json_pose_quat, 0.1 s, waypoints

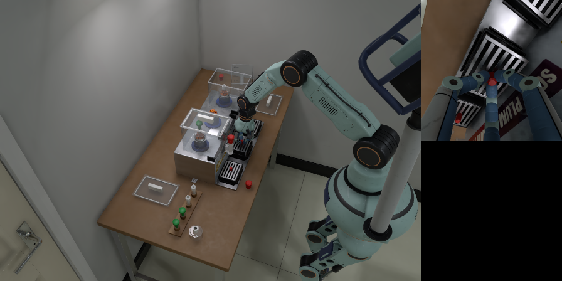R 516 -201 801, 6 2 -100, 100 2 6, 8, tips 0 -12 147, 11 6 147, -10 6 146. Base. Camera 194 987 2078, 26 -64 -72, -93 -36 -2
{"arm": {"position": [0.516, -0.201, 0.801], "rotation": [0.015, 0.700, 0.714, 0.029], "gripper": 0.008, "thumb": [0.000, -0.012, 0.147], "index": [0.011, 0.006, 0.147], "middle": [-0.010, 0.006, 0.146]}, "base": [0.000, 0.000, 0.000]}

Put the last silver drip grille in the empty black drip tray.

{"arm": {"position": [0.515, -0.201, 0.798], "rotation": [0.017, 0.699, 0.714, 0.032], "gripper": 0.000, "thumb": [0.001, 0.002, 0.139], "index": [-0.007, -0.007, 0.134], "middle": [0.007, -0.003, 0.135]}, "base": [0.001, 0.000, 0.000]}
